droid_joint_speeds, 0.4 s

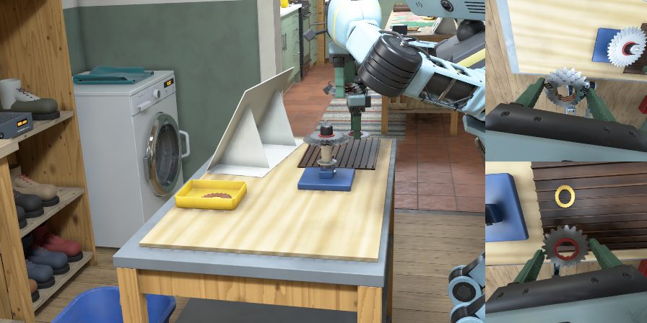R joints 121 49 -89 121 -89 91 -119, 437 -200 117, 0 0 -100, 19 -98 0, 88. L joints 144 44 -80 109 117 -108 63, 424 196 331, 0 -1 -100, -14 -99 1, 80. Torso joints 367. Base. Camera 250 1713 640, 27 -91 -30, -96 -26 -5

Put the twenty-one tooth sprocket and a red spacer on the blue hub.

[0.23, -0.26, 0.14, -0.20, 0.28, 0.19, 0.08, 0.29, 0.00, 0.00, 0.00, 0.00, 0.00, 0.00, 0.00, 0.36, 0.001, 0.000, 0.000, 0.000]
